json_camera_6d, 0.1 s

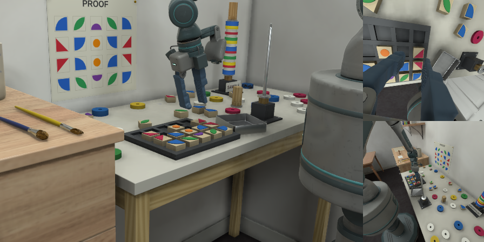R 54 -62 1141, 20 88 42, 79 -40 46, 43. Base. Camera 348, 4 -96 -28
{"arm": {"position": [0.054, -0.062, 1.141], "rotation": [-0.573, -0.240, 0.784, 0.794, -0.400, 0.458], "gripper": 0.043}, "base": [0.000, 0.000, 0.000]}

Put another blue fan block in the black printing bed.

{"arm": {"position": [0.070, -0.075, 1.193], "rotation": [-0.531, -0.254, 0.808, 0.820, -0.393, 0.415], "gripper": 0.043}, "base": [0.000, 0.000, 0.000]}
